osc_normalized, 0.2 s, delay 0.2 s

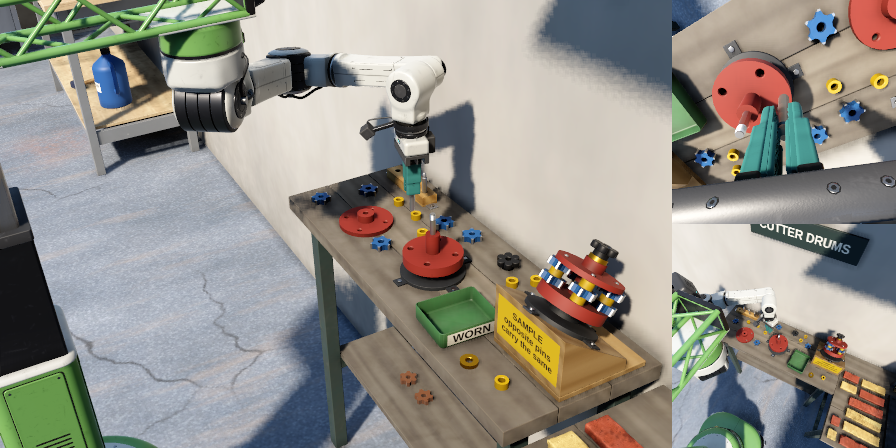R 713 -44 181, 0 0 -100, 27 96 0, 11. Base. Camera -23 -1310 990, 34 78 -52, 90 -44 -7

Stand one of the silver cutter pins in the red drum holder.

[-0.038, -0.207, -0.126, -0.004, 0.007, -0.033, 1.00, 0.000, 0.000, 0.000]
